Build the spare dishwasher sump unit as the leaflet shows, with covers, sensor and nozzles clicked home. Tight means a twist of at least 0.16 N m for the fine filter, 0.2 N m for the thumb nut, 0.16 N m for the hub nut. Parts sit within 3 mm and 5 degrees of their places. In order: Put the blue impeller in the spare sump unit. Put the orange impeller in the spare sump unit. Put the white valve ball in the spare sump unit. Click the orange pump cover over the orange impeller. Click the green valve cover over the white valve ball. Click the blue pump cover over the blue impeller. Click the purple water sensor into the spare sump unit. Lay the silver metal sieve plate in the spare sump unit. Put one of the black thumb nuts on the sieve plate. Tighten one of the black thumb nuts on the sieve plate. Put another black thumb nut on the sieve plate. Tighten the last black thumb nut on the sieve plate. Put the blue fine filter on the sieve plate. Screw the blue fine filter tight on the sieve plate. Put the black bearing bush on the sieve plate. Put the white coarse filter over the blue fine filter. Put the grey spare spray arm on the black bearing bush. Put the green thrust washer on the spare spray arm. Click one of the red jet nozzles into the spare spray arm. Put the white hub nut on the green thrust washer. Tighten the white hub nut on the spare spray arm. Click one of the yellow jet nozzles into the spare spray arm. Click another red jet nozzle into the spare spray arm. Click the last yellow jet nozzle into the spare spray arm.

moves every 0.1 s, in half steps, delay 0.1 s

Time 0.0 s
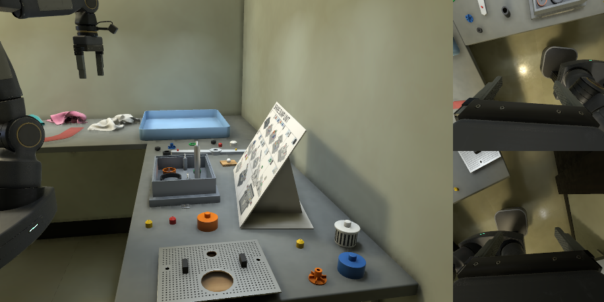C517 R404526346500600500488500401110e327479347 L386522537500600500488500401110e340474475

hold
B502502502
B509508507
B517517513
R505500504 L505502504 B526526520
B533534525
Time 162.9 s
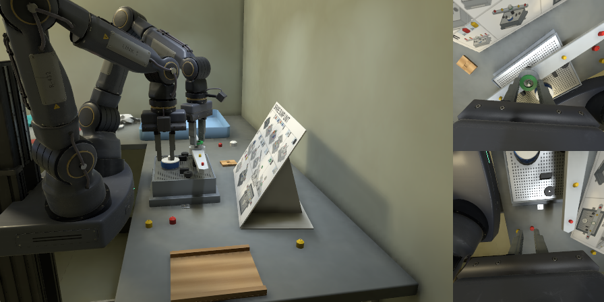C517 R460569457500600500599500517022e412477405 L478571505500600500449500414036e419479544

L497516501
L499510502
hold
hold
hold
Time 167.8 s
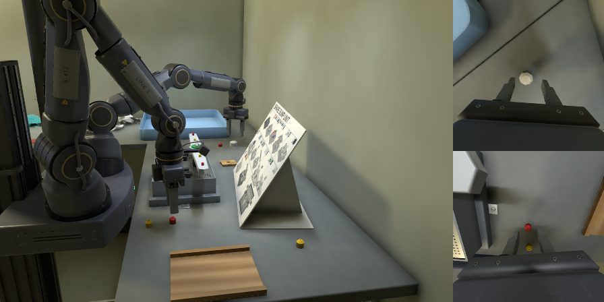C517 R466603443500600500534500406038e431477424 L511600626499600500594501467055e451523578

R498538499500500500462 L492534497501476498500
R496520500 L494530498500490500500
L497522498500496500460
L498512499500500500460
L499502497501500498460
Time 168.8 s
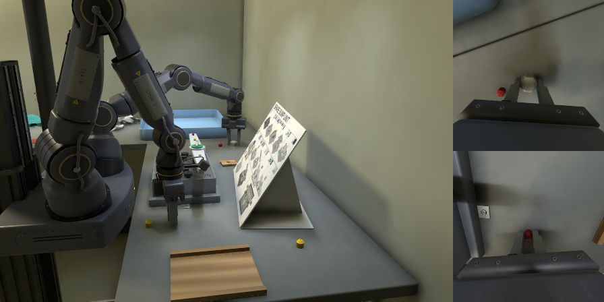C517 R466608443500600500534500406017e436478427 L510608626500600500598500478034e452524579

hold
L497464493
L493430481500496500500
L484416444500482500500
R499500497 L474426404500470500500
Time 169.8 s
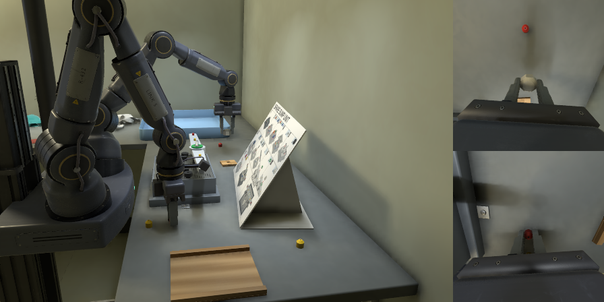C517 R466608443500600500534500406017e436478427 L499583584500600500597500523033e437491556

L465462370500458500500
L465460373499458502500
L464460372499460502500
L464462372500460500500
L464462372500458500500
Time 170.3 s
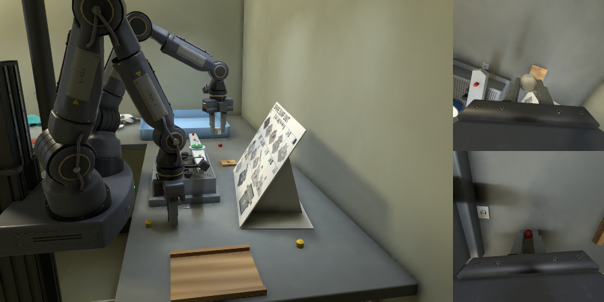C517 R466608443500600500534500406017e436479427 L490573550501600501582499557033e422480541

L464462372499458502500
L465460370499458502500
L465462373500460500500
L464462372500458500500
L465468377498460499500e469494449
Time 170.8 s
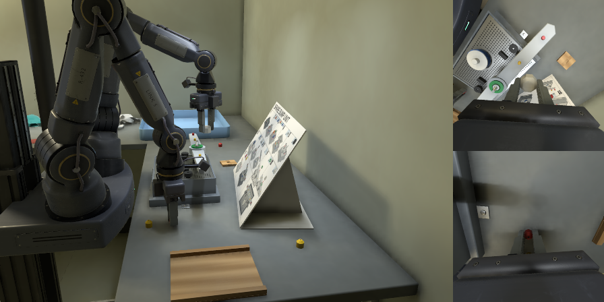C517 R466608443500600500534500406017e436479427 L482564520500600501559500581033e410475530

L471478391498464499500e474498440
L480504432500478500500e487502442
L490526475e500506455
L498524499e504506472
Le501504484
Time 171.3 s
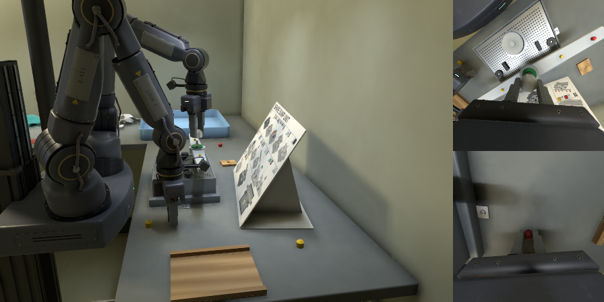C517 R466608443500600500534500406017e436478428 L478565504500600500544500590033e407476517

L497500501
hold
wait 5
L498500503
hold
L498500503
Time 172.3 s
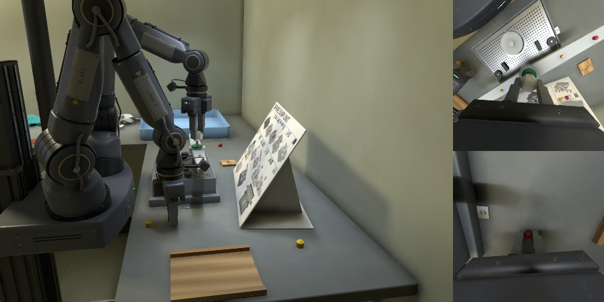C517 R466608443500600500534500406017e436478428 L478566505500600500544500590033e407476516

hold
hold
L496502502500484500504e496504473
L496508502498470499500e493510452
L498510499498476499500e496512455
L500508500e503508473
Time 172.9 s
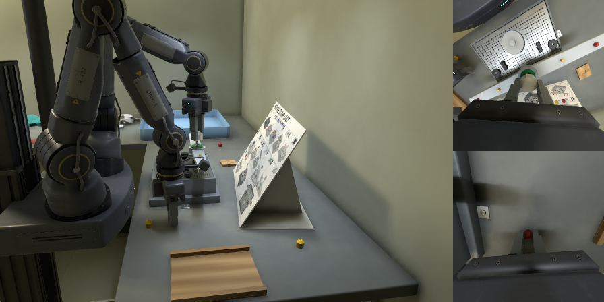C517 R466608443500600500534500406017e436479427 L478567505500600500531500595034e406477510

Le502506482
L497500505
L495500504e497504486
L493500503e496504481
L493502500502500501500e497506479
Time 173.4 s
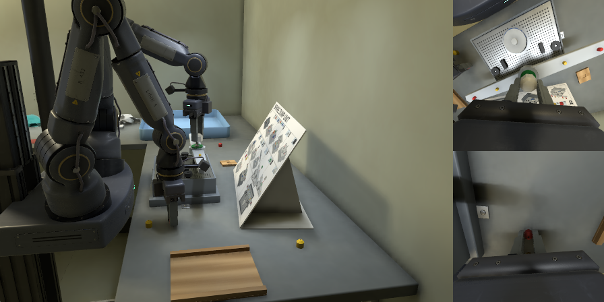C517 R466608443500600500534500406017e437478428 L478568505501600499531501595034e405478506

L494502498e500508481
L497502498e501508479
L499502497e505508482
L500502500e507506490
L501502503
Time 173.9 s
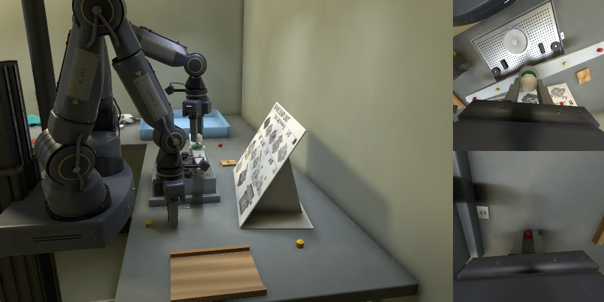C517 R466608443500600500534500406017e436478428 L478568505500600500531500595034e405480501

L500504504
L496508502
L496510502
L497510501500508500500
L497506501500546500500
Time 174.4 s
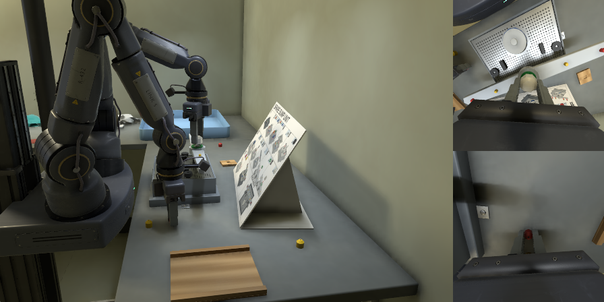C517 R466608443500600500534500406017e436478427 L478570505500600500532500595034e406480501

L497502501500588500500
L496502502500610500500e511482564
L496502502500616500500
L496502502499616502500
L496502502499618502500
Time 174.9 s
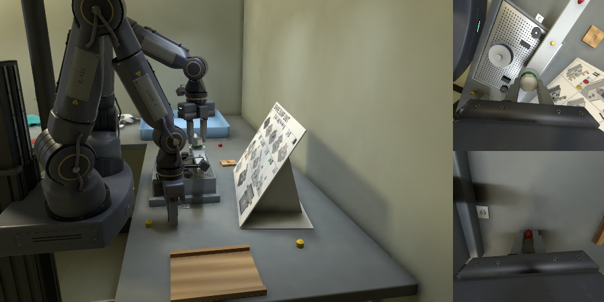C517 R466608443500600500534500406017e437478428 L477570505500600500595500530034e408476515

L496502502500616500500
L496502502499618502500
L496502502499618502500
L496502502500616500500
L496502502500616500500
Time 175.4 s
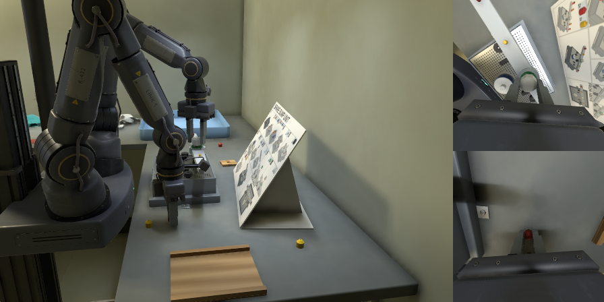C517 R466608443500600500534500406017e437478428 L477570505500600500580500441034e411476527

L497502505502616501500
L498502503502616501500
L498502503500616500500
L498502503500618500500e509504520
L498502503502616501500
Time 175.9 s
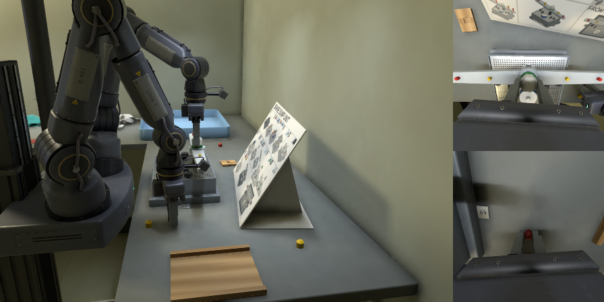C517 R466608443500600500534500406017e436479428 L477570505500600500488500401034e413476534

L498502503502616501500
L498502503500618500500
L498502503500616500500
L499502502501616498500
L499502502500618500500
